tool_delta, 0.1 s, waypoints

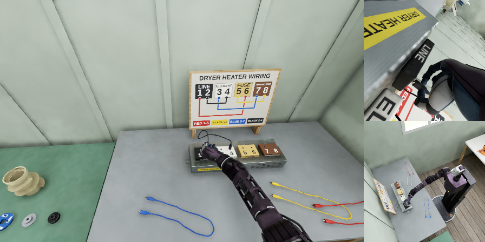R 123 606 505, 1 12 99, -100 -1 2, 2, tips 16 27 91, 18 47 92, 5 37 53, -9 36 47, -18 35 43. Base. Head -3 42. Camera 1538, 0 67 74, 100 0 0

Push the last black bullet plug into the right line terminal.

R503498497500500500498t502509496i499491493m500500500r501499501l500500500 B500501500
